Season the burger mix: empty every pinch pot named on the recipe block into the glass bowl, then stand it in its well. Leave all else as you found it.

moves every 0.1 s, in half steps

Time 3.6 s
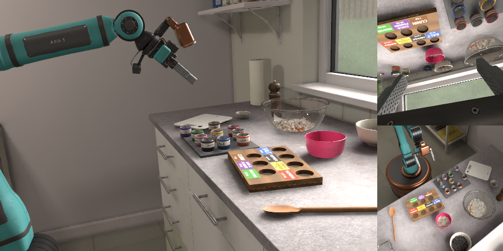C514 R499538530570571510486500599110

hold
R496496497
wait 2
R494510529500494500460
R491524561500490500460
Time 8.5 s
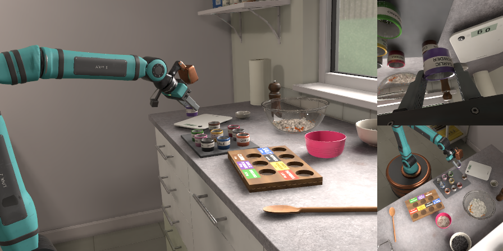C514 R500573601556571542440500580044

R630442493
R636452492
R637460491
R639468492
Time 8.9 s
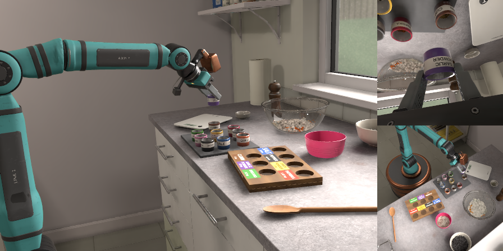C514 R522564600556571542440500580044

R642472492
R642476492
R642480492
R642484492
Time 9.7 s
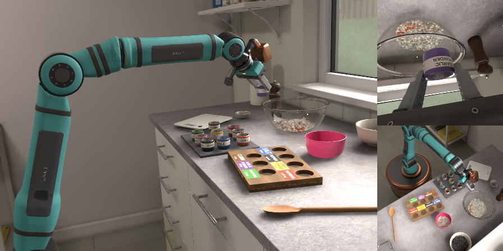C514 R568559598556571542440500580044

R570496497
hold
R504494498
hold
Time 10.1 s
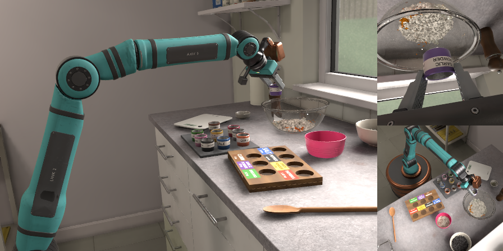C514 R577559598556571543439500579044

hold
R497498500
hold
R496496502
hold
R496496502
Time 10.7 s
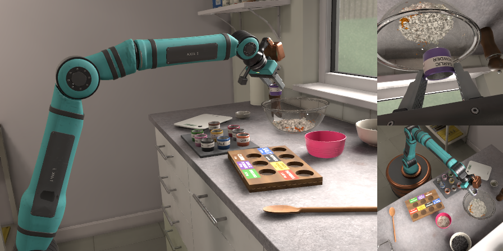C514 R577559598556571543439500579044

R496496502
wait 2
R502496501516518512500
R505496504532536524500
R511496506550558540500
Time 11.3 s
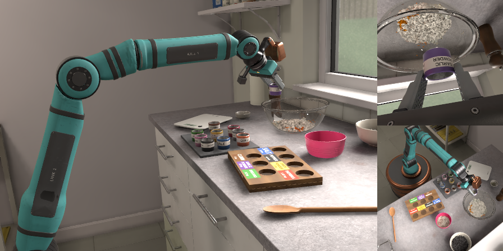C514 R577559598556571543445492583044

R516494508562570548500
R524490511569578553500
R530486512575580555500
R535484516576580556500
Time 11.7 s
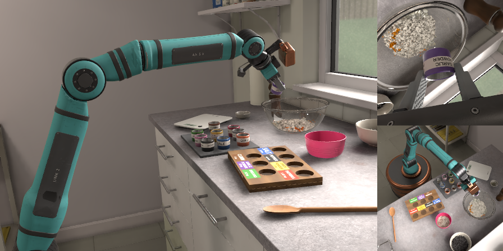C514 R581558600554570546489451587044

R538480517578580556500
R541476519580578557500
R543472519583576560500
R544468519587572559500
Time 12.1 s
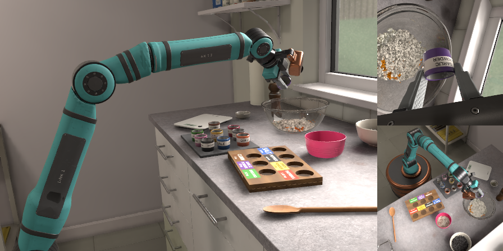C514 R588555602554566553541425551044

R544464519589568559500
R543462518592562557500
R537460520596554558500
R524456517601546556500
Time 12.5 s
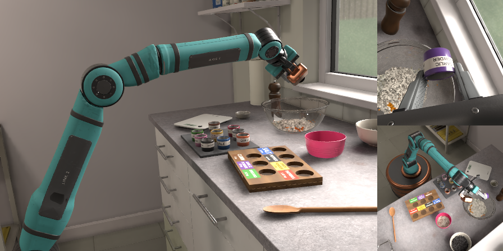C514 R595550605555554564574433492044

R513454513604538551500
R504456507602530540500
R500460504597522529500
R499468503591516517500
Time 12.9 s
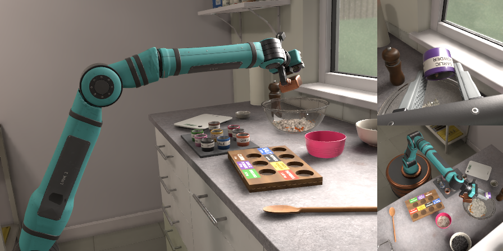C514 R597543607558528577581471449044

R498474501580508504500
R499476498570504493500
R498482497549502489500
hold
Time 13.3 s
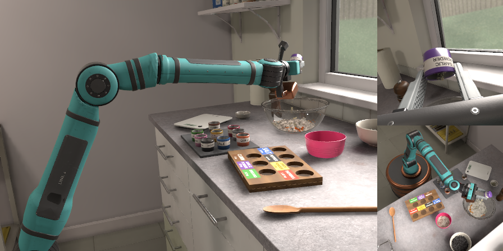C514 R598540607560496580579495439044

hold
hold
hold
hold
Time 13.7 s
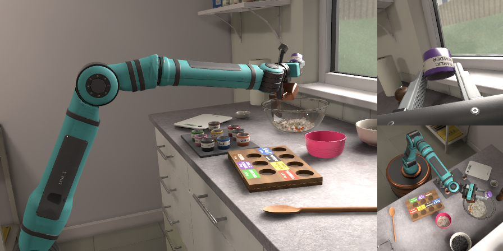C514 R598540607561491579579496439044

R480502467480502493500
R462506434456502486500
R441508397428504472500
R431512379412502462500
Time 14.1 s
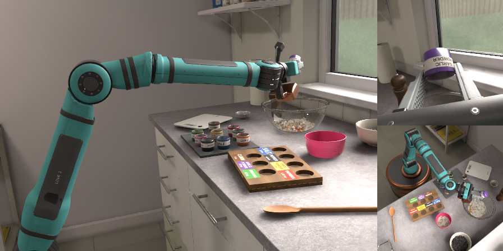C514 R593541599561501579578480440044

R428520374399498451500
R429524368391494444500
R430528368387488440500
R430528370385484439500
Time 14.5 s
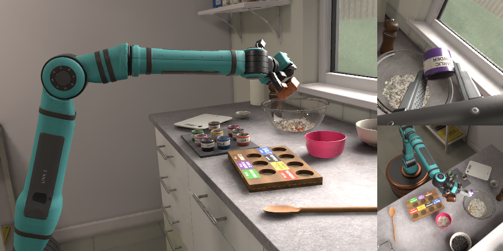C514 R584544581563524574568437462044

R433530372386478440500
R433532374385474442500
R434534373383470445500
R432538370383466450500
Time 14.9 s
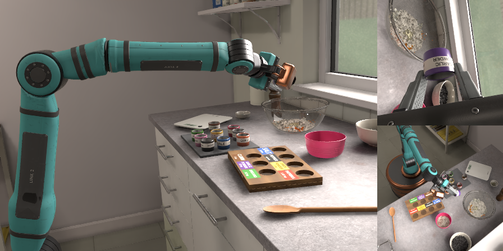C514 R573549560567544559542411519044

R429542365381464456500
R427550361380462465500
R425558355382464473500
R423564353388470481500
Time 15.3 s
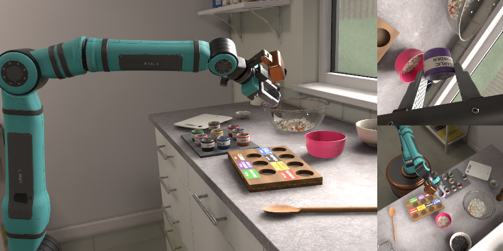C514 R561558536571562535509443582044

R426570359402480490500
R432574369418490497500
R441576388438500502500
R451578408456506504500
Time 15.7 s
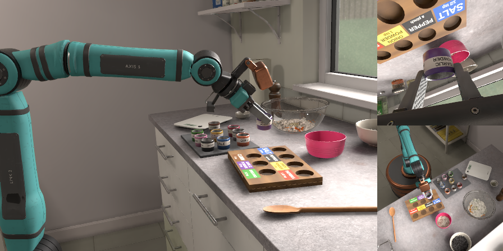C514 R550570514571570508499489599044

R463580434
R474580458488504502500
R486574478
R492564490
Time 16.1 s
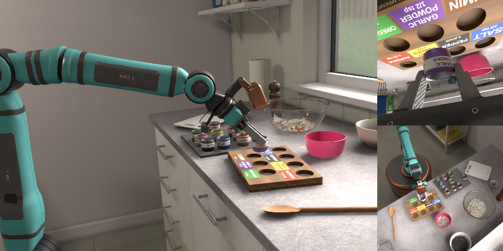C514 R545583505571571499502500600044

R496542498
R496522500
hold
hold
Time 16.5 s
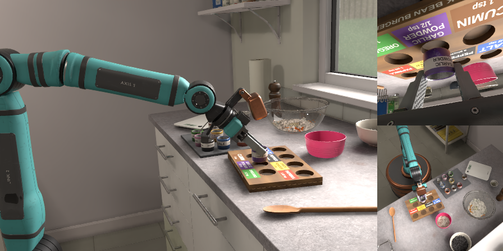C514 R545589505570571499502500600044

hold
R498504500
R498512500
R498520500
R498522500
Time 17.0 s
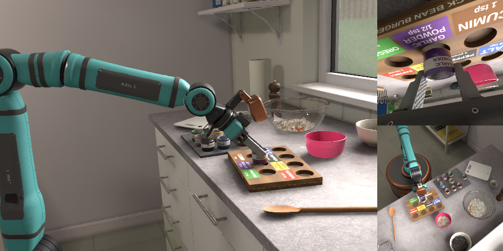C514 R545590504570571499502500600044

R498520500
R498516500
R498510500
hold
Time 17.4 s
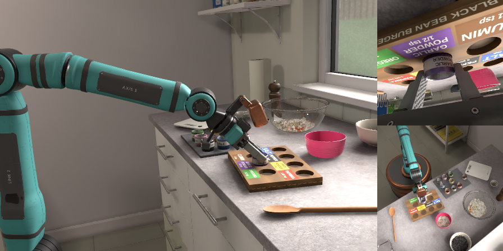C514 R545594504570571499502500600044

hold
hold
hold
R496498500500500500512
hold
